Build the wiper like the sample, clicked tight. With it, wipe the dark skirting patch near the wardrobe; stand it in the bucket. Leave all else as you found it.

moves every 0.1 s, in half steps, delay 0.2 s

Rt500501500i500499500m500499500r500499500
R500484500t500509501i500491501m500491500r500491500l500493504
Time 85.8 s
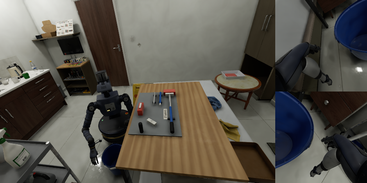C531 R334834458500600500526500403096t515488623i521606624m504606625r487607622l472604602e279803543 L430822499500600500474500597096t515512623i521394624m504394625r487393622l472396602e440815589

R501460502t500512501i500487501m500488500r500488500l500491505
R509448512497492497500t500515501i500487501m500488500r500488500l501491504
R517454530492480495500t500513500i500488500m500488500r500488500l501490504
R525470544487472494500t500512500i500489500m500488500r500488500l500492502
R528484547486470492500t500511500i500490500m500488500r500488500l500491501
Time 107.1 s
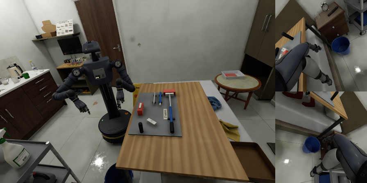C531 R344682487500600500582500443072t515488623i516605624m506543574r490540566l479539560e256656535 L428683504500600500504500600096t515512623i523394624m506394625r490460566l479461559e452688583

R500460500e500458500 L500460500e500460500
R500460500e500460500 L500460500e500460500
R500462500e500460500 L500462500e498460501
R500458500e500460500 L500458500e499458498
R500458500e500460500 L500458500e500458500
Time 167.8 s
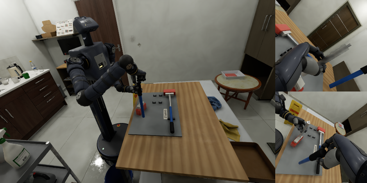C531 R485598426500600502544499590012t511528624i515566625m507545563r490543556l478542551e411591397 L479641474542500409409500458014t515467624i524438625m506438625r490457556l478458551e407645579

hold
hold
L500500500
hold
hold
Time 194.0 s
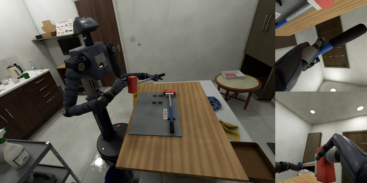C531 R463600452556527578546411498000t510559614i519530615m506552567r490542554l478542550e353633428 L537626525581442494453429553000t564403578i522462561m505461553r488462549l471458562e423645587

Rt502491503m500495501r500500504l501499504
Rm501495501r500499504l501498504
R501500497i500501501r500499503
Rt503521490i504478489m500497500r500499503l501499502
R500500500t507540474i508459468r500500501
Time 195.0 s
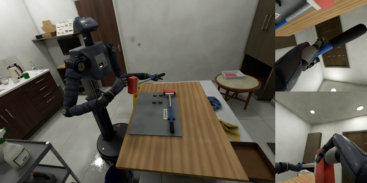C531 R463600452556527578546411498000t510561611i524518603m506548565r490542558l478541552e353633428 L536625525581442494453429552000t564403578i522462561m505461553r488462549l471458562e423645587

R540482477t501490506i501518513m500501498r500501498l500501498
R571478455t500483508i501522513m500501498r500501498l500501498
R580508440t500480509i502523512m500499499e580498468
R565546440m500496500r500499501l501499501e564504489
R529578453t500491503m500495501r500498503l501498503e531512514
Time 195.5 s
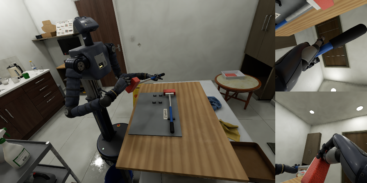C531 R473597446556527579546411498000t510550617i522542622m506550564r490544554l478543549e366633422 L536625525581442494453429552000t565403578i522462560m505461553r488462549l471458562e423645587

R493592475t503520490i503477487m500496503r500498505l501498504e498518529
R455586504t508541473i507458466r500499503e461518538 L497498503495502504500
R429564528t510542469i513460461m500500498r499501499l500501499e433514544
R420526549t508522484i508485485l500501498e415504542
R425484562t504507495i501510511m500501498r500501498e417494535
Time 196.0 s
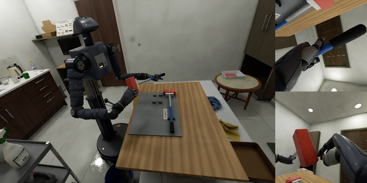C531 R473618439556527578546411497000t510560612i523523608m506545565r490542559l478541553e363637430 L536626525581442493454429553000t564403578i522462561m505461553r488462549l471458561e424645588

R448442560t503500501i498516516m500501498r500501498l500501498e437486515
R477416547t501494504i500519515r500501498e470484488 L500500500500498500500
R517408522t500488507i501519513m500501498r500501498l500501498e514486458
R551416494t500482508i503522512m500501498r500501498l500501498e555488441
R575444466t500481508i503517508m501498499l500501500e582490444
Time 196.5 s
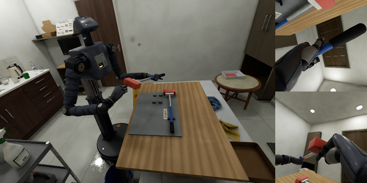C531 R460607453556527578546411498000t510559612i518532616m506549563r490543555l478542550e351634430 L536625526581442495454430554000t564403578i522462561m505461553r488462549l471458562e424645587

R582482446t500499500i501500500m501496501r500499502l501499503e587496459
R571528439t501512494i500484491e574504486
R548564444t506534478i505466473m500498502r500499503l501498503e550512507 L498498501
R510588464t508533476i510467469m500500499r499500500l501500500e513516525
R474594486t507519488i509484487m500500497r500501498l500501498e479518535
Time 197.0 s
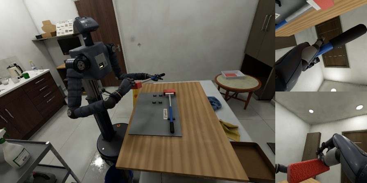C531 R479602441556527579546411498000t509550616i519540620m507545564r490543556l478542551e370633422 L536626525581442494453429552000t565403578i522462560m505461553r488462549l471458561e423645587

R440576516t504504499i503507508m500501498l500501498e443516542
R422548542t502497503i497516514m500501498r500501498l500501498e420510544 L498498501497500503500
R420502560t501491506i501519514r500501498l500501498e414500538
R434462563t500485507i501521513m500501498r499501498e424490526
R464426554t500480509i503523513m500500498l499501499e455484500
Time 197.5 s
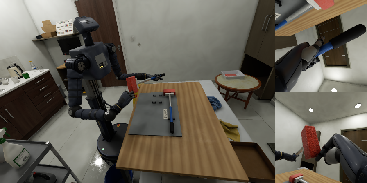C531 R467621443556527578546411497000t511560611i522526611m506549563r490544554l478543549e356636433 L536625525581442493454429553000t564403578i522462561m505461553r488462549l471458561e424645588

R499406539t504505498i506498499m500497500r500500502l501499502e494484472
R537410508t508532478i507470473m500497502r500499503l501498503e538486447
R564428478t512542466i513459456e571488439
R581464453t511531475i509477474m500499501e586494451
R579506443t508520486i501497500e582500474
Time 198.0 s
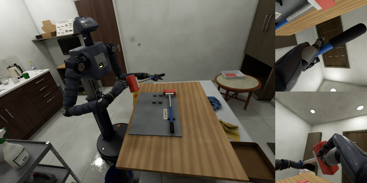C531 R465601452556527578546411498000t511562610i523522607m506546562r490543556l478542550e358632425 L536625525582442495454429553000t564403578i522462560m505461553r488462549l471458561e424645587

R560548444t508519488i500499503e561508499
R529578453t509520486i502494496e532514518
R489594476t508519487i504492491m500499499r500501498l500501499e493520533
R456588501t506514490i503495494m500500499l500501498e459518539
R428562531t504509494i502501501m500501498r500501498e431512543
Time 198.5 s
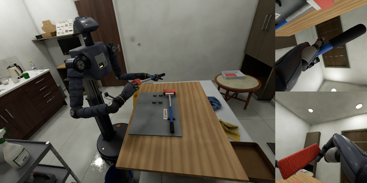C531 R480610439556527579546411497000t512564610i523521608m506548563r490543556l478542551e370635425 L536626525581442494453429553000t564403578i522462561m505461553r488462549l471458561e424645588

R418526554t503503498i501508508m500501498r500501498l500501498e413504543
R424480566t502498502i499513511m500501498r500501498
R445440565t502492505i500517512m500501498r500501498
R480410550t501486507i499521512l500501499 Ll500499497
R517402528t501480508i500524512m500500498l500501500e514482457
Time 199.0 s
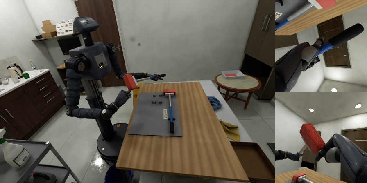C531 R462617448557527578546411497000t511560613i522525612m506549563r490544553l477543548e351635434 L536625525582443493456430556000t563401577i522461561m506461553r488463548l471459562e425644590

R553414500t503486506i501515507m500497499r500500502l501498503e556484437
R576438476t504496503i501511506m500496503r500498505l502497505e582488440
R582480457t507502501i501507504m500497506r500498507l502497506e590498460 Li500499495
R573524443t505504500i500499500m500498506l501498505e575504485 Li500498496l500499497
R544564447t505504500i500497499m500499504r500499504e546512509 L501498502505494496500
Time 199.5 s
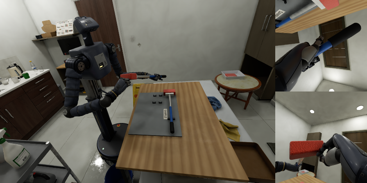C531 R472598449556527579546411498000t509544620i520544623m506545564r490542557l478541551e365632422 L536626525583444494457430557000t564402578i522461561m506461553r488463547l472459561e424645589

R515582460t505505499i499496498e518514521 L499498503503496497500
R495568481t505507498i499494497m500500501l500500501 L498498501
R483538489
R472508476t505496502i499504501m500500502r500500501l501500501 L501498502499500503500
R466490459496498495500t505476504i499523504m500500504r500500502l501499502
